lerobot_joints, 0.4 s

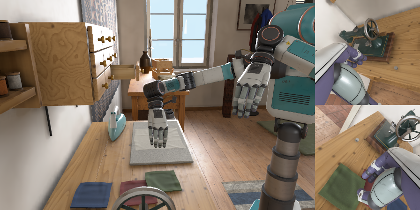R joints 52 65 -44 87 95 -66 -39, 554 -370 160, 0 0 -100, 65 76 0, 22, tips 15 29 122, 21 66 123, 4 66 123, -12 66 120, -28 68 108. L joints 90 11 -65 103 52 -110 76, 516 -78 361, 0 0 -100, -100 0 0, 93, tips 15 10 122, 21 -103 119, 4 -105 123, -13 -106 119, -28 -102 98. Torso joints 394. Camera 1149 123 570, -72 -62 -31, -65 76 0
{"right_j1.pos": 51.6, "right_j2.pos": 64.5, "right_j3.pos": -43.9, "right_j4.pos": 86.6, "right_j5.pos": 94.7, "right_j6.pos": -65.8, "right_j7.pos": -39.2, "right_grip.pos": 23, "right_thumb_x.pos": 15.2, "right_thumb_y.pos": 29.2, "right_thumb_z.pos": 121.6, "right_index_x.pos": 21.1, "right_index_y.pos": 65.6, "right_index_z.pos": 122.8, "right_middle_x.pos": 4.1, "right_middle_y.pos": 66.4, "right_middle_z.pos": 122.8, "right_ring_x.pos": -12.4, "right_ring_y.pos": 66.4, "right_ring_z.pos": 119.8, "right_little_x.pos": -27.7, "right_little_y.pos": 68.1, "right_little_z.pos": 107.7, "left_j1.pos": 89.9, "left_j2.pos": 11.5, "left_j3.pos": -64.7, "left_j4.pos": 103.5, "left_j5.pos": 51.8, "left_j6.pos": -110.2, "left_j7.pos": 75.9, "left_grip.pos": 100, "left_thumb_x.pos": 15.0, "left_thumb_y.pos": 9.7, "left_thumb_z.pos": 122.0, "left_index_x.pos": 21.2, "left_index_y.pos": -103.4, "left_index_z.pos": 119.0, "left_middle_x.pos": 4.0, "left_middle_y.pos": -105.0, "left_middle_z.pos": 122.9, "left_ring_x.pos": -12.5, "left_ring_y.pos": -105.6, "left_ring_z.pos": 119.4, "left_little_x.pos": -28.4, "left_little_y.pos": -101.5, "left_little_z.pos": 98.4, "t1.pos": 393.8}

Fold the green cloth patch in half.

{"right_j1.pos": 50.8, "right_j2.pos": 65.1, "right_j3.pos": -40.6, "right_j4.pos": 88.6, "right_j5.pos": 94.0, "right_j6.pos": -67.0, "right_j7.pos": -38.2, "right_grip.pos": 24, "right_thumb_x.pos": 15.3, "right_thumb_y.pos": 29.4, "right_thumb_z.pos": 121.5, "right_index_x.pos": 21.1, "right_index_y.pos": 65.7, "right_index_z.pos": 122.8, "right_middle_x.pos": 4.1, "right_middle_y.pos": 65.9, "right_middle_z.pos": 122.1, "right_ring_x.pos": -12.4, "right_ring_y.pos": 66.3, "right_ring_z.pos": 119.8, "right_little_x.pos": -27.7, "right_little_y.pos": 68.2, "right_little_z.pos": 108.2, "left_j1.pos": 90.1, "left_j2.pos": 10.4, "left_j3.pos": -62.3, "left_j4.pos": 104.4, "left_j5.pos": 50.7, "left_j6.pos": -113.0, "left_j7.pos": 75.5, "left_grip.pos": 100, "left_thumb_x.pos": 15.0, "left_thumb_y.pos": 9.7, "left_thumb_z.pos": 122.0, "left_index_x.pos": 21.2, "left_index_y.pos": -103.4, "left_index_z.pos": 119.0, "left_middle_x.pos": 4.0, "left_middle_y.pos": -105.0, "left_middle_z.pos": 122.9, "left_ring_x.pos": -12.5, "left_ring_y.pos": -105.6, "left_ring_z.pos": 119.4, "left_little_x.pos": -28.4, "left_little_y.pos": -101.5, "left_little_z.pos": 98.4, "t1.pos": 352.2}
